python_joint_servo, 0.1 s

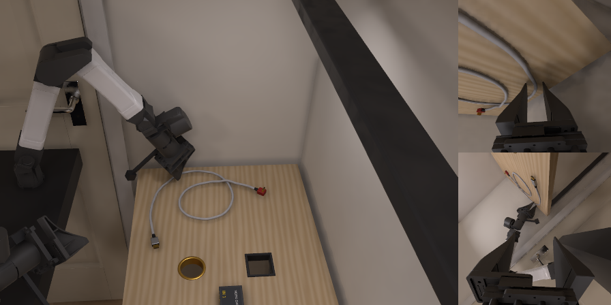R joints 70 -1 164 -57 100 -41, 236 22 130, 48 83 -27, -72 20 -66, 75. L joints -8 25 121 9 102 25, 443 373 14, 39 27 -88, -59 81 -1, 30. Camera 512 -607 919, 7 76 -64, 100 -8 3
right.servo_j([1.229, -0.017, 2.865, -0.998, 1.747, -0.712])
right.gripper.move(0.075)
left.servo_j([-0.141, 0.435, 2.106, 0.149, 1.785, 0.440])
left.gripper.move(0.030)

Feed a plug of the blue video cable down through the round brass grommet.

left.servo_j([-0.141, 0.435, 2.106, 0.149, 1.789, 0.442])
left.gripper.move(0.015)
